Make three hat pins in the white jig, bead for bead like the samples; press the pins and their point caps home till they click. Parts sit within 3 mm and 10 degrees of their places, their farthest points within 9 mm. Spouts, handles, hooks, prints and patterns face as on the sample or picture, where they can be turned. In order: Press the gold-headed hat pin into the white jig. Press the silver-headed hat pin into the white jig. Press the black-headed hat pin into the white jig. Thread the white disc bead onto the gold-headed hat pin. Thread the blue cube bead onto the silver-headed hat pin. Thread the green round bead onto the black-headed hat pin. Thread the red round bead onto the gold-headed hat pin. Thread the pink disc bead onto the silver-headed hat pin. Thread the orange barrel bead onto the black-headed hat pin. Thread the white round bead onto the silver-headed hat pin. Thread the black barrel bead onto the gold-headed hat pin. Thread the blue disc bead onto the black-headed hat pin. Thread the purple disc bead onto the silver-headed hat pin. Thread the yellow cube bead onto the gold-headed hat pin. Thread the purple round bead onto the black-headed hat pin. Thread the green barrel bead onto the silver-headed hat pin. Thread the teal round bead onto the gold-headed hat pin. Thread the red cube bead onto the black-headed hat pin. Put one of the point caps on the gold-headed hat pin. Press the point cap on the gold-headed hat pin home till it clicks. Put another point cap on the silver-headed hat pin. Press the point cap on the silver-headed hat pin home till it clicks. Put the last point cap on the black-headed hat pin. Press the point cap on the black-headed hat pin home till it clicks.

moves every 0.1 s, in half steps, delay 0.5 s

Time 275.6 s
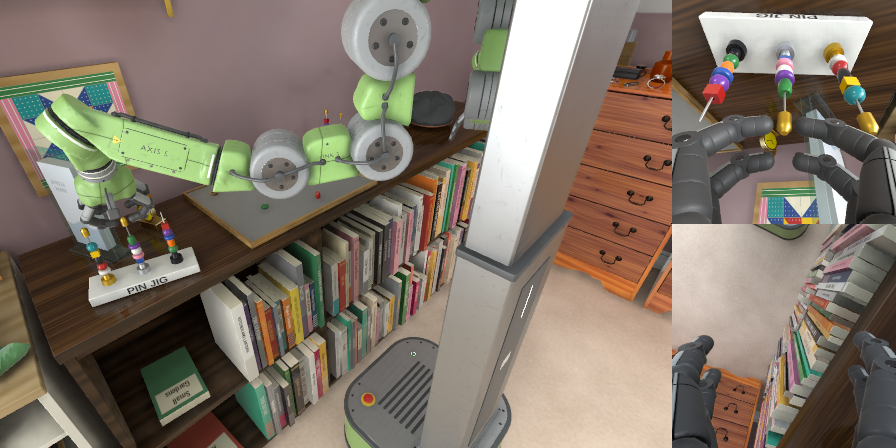C533 R617613557500600500407500536126t518426647i518574647m482574647r482426647e594569486 L387595409476588541413500450018t518517631i518483630m482484631r482516631e475561394

L500496500
Lt500497500i500502500m500503500r500497500
Lt500495500i500504500m500505500r500495500
Li500504500m500505500
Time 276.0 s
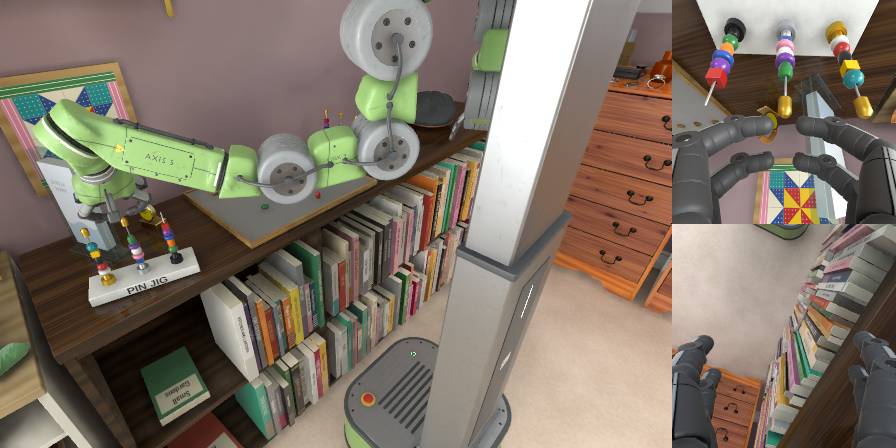C533 R617613557500600500407500536126t518426647i518574647m482574647r482426647e594569486 L387590409470580553413500450017t519517631i518483630m482484631r482516631e478563392

Lt500496500i500504501m500505500r500495500
Lt500497500i500505501m500505500r500495500
Lt500497500i500505500m500505500r500495500
Lt500496500i500505500m500505500r500495500
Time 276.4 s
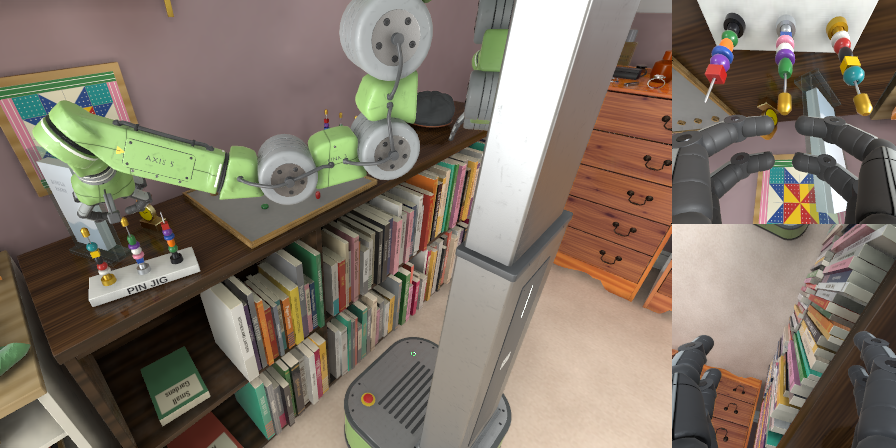C533 R616613557501600500407500536126t518426647i518574647m482574647r482426647e594569486 L387590409470579553413500450013t519514631i518485630m482486631r482514631e478563391

Lt500496500i500506500m500504500r500496500
Lt500496500
Lt500499499i500504498m500505498r500496498
Lt500496497i500507495m500509495r500492495
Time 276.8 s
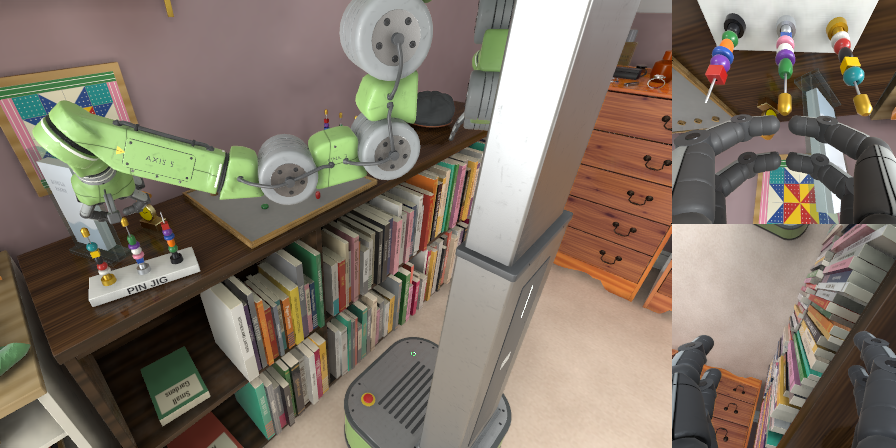C533 R617613557500600500407500536126t518426647i518574647m482574647r482426647e594569486 L387590409470579553413500450004t519510631i518490631m482492631r482508631e478563391

Lt500498498i500504497m500506497r500495497
Lm500505497
L503500499m500504497
L503506499
L503514499i500503498r500496498
L504518497
